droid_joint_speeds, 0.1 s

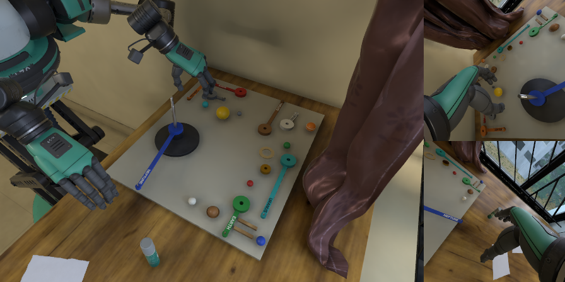R joints 54 37 -37 132 35 -109 54, 462 -119 172, 0 0 -100, 100 0 0, 96, tips 15 -12 123, 21 106 124, 4 106 125, -13 107 122, -28 104 102. L joints 63 58 -43 129 44 -106 57, 478 242 174, -6 17 -98, -98 -20 2, 58, tips 15 -10 124, 23 -83 125, 6 -83 125, -10 -40 66, -21 -38 59. Torso joints 190. Base. Camera 835 -269 641, -34 58 -74, 86 50 0

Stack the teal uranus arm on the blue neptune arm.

[0.00, 0.00, 0.00, 0.00, 0.00, 0.00, 0.00, 0.00, 0.000, 0.000, 0.000, 0.000, 0.000, 0.000, 0.000, 0.000, 0.000, 0.000, 0.000, 0.000, 0.000, 0.000, 0.000, 0.02, 0.09, -0.29, -0.12, -0.31, 0.16, -0.64, 0.39, 0.000, 0.000, 0.000, 0.000, 0.000, 0.000, 0.000, 0.000, 0.000, 0.000, 0.000, 0.000, 0.000, 0.000, 0.000, 0.000, 0.000, 0.000, 0.00]
